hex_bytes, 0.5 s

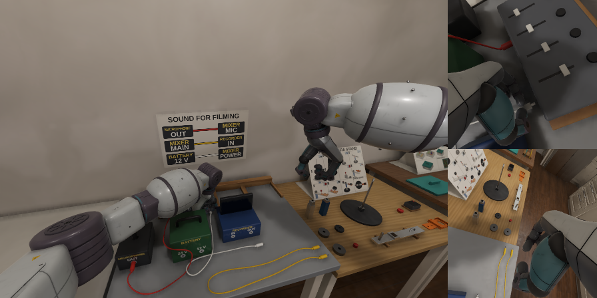R 292 331 491, -25 97 0, 97 25 -2, 12, tips 24 35 134, 26 81 135, 9 54 93. L -64 638 652, 44 86 24, 83 -50 26, 0, tips 26 -44 134, 30 -69 136, 9 -56 79. Base. Head -14 24. Camera 665, 0 41 91, 100 0 0

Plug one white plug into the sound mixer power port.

800800800800800800E4C80080080080080080080080080086780780D80B7F37D9FFF800800800800800800800800800800800800800800
